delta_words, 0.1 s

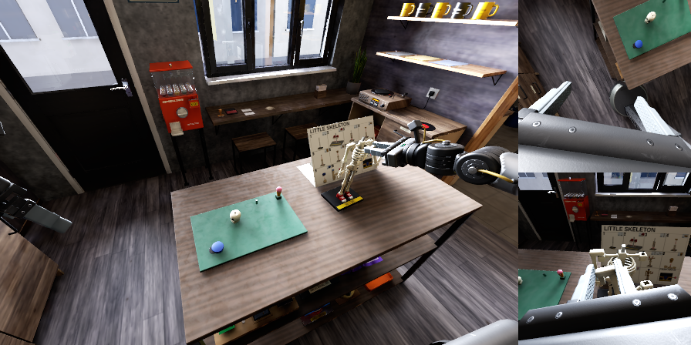R 398 386 614, -41 36 84, 84 -21 51, 33. L -395 289 229, 7 96 25, 97 0 -26, 110. Base. Camera 731, 0 63 78, 100 0 0

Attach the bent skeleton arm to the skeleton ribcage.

R right 51 up 34 away 27 tipaway 7 cw 2 tipleft 12 close 33 L away 1 B500500500
